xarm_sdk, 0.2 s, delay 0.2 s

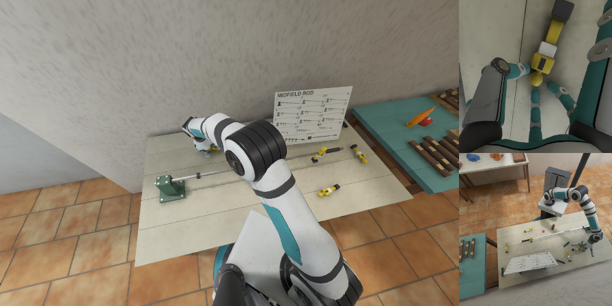R 390 568 842, 29 -1 -96, -96 6 -29, 42, tips 0 -29 146, 113 -37 129, 17 24 147, -17 23 147, -112 -36 130. Base. Camera 3 224 1563, 48 26 -84, 48 -88 0
arm.set_servo_cartesian([390.3, 567.8, 842.4, -163.2, 0.2, -93.3])
arm.set_gripper_position(225)
arm.move_thumb(0.0, -28.8, 146.5)
arm.move_index(113.2, -36.9, 128.7)
arm.move_middle(17.0, 23.6, 146.5)
arm.move_ring(-16.8, 23.4, 146.7)
arm.move_little(-111.8, -36.2, 130.3)
base.move(0.0, 0.0, 0.0)

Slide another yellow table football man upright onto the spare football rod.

arm.set_servo_cartesian([390.1, 568.3, 841.2, -162.9, -0.3, -93.3])
arm.set_gripper_position(164)
arm.move_thumb(0.0, -22.4, 146.5)
arm.move_index(113.4, -36.7, 128.6)
arm.move_middle(13.2, 18.5, 146.6)
arm.move_ring(-12.8, 17.8, 146.8)
arm.move_little(-112.0, -36.4, 130.0)
base.move(-0.1, -0.2, 0.0)
